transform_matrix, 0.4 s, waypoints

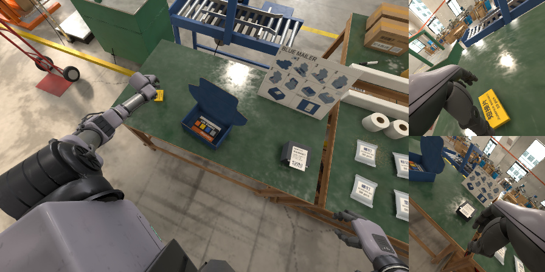R 470 -330 1093, 7 5 -100, 82 57 8, 28, tips 15 25 125, 22 69 125, 5 68 125, -13 69 121, -33 69 109. L 401 703 893, 1 1 -100, -67 -74 -2, 96, tips 15 13 122, 26 -107 124, 5 -107 125, -16 -107 121, -40 -103 103. Base. Camera 198 41 1696, 25 27 -93, 73 -68 0
right matrix: -0.574 0.816 0.068 0.470 0.819 0.572 0.049 -0.330 0.001 0.084 -0.996 1.093; gripper: 0.028; thumb: 0.015 0.025 0.125; index: 0.022 0.069 0.125; middle: 0.005 0.068 0.125; ring: -0.013 0.069 0.121; little: -0.033 0.069 0.109
left matrix: 0.741 -0.672 0.013 0.401 -0.672 -0.741 0.015 0.703 -0.001 -0.020 -1.000 0.893; gripper: 0.096; thumb: 0.015 0.013 0.122; index: 0.026 -0.107 0.124; middle: 0.005 -0.107 0.125; ring: -0.016 -0.107 0.121; little: -0.040 -0.103 0.103
base: 0.000 0.000 0.000

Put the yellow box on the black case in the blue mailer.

right matrix: -0.574 0.816 0.068 0.469 0.819 0.572 0.049 -0.330 0.001 0.084 -0.996 1.094; ring: -0.013 0.068 0.121; little: -0.033 0.070 0.109
left matrix: 0.741 -0.672 0.013 0.401 -0.672 -0.741 0.016 0.700 -0.001 -0.020 -1.000 0.858; thumb: 0.015 0.015 0.121; index: 0.026 -0.108 0.123; middle: 0.005 -0.109 0.124; ring: -0.016 -0.108 0.120; little: -0.040 -0.104 0.102
base: 0.000 -0.001 0.000
